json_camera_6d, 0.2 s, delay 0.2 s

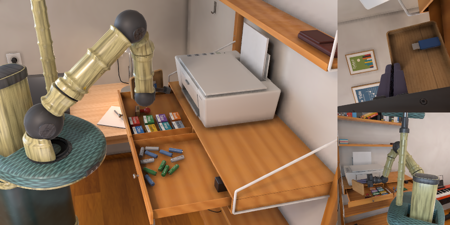R -91 -160 1556, -2 -45 89, 5 89 45, 3. Camera 1798, 0 -87 -50
{"arm": {"position": [-0.091, -0.160, 1.556], "rotation": [0.999, -0.052, -0.009, 0.050, 0.891, 0.451], "gripper": 0.003}}

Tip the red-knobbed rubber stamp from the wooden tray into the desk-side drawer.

{"arm": {"position": [-0.093, -0.163, 1.558], "rotation": [0.999, -0.052, -0.011, 0.051, 0.892, 0.450], "gripper": 0.000}}
